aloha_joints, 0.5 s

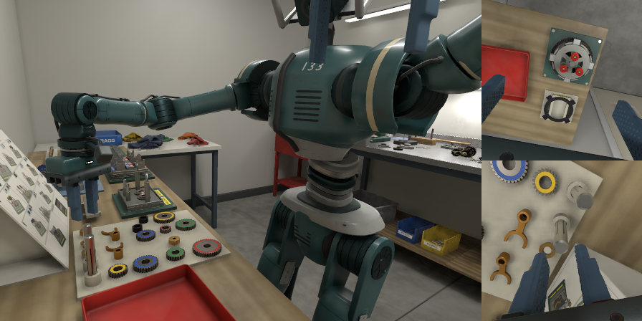R joints 74 21 -73 72 72 -96 98, 555 -118 134, 1 0 -100, 77 64 0, 28. L joints 5 126 29 117 -42 98 -141, 289 300 433, 0 0 -100, 0 100 0, 110. Torso joints 476. Base. Camera 564 515 379, -50 -83 -23, -86 51 3
[0.084, 2.192, 0.505, 2.047, -0.742, 1.719, -2.459, 1.00, 1.293, 0.370, -1.267, 1.248, 1.255, -1.672, 1.702, 0.25, 0.476, 0.000, 0.000, 0.000]

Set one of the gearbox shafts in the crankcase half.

[0.085, 2.191, 0.505, 2.049, -0.743, 1.718, -2.459, 1.00, 1.242, 0.364, -1.310, 1.219, 1.230, -1.591, 1.692, 0.25, 0.477, 0.000, 0.000, 0.000]
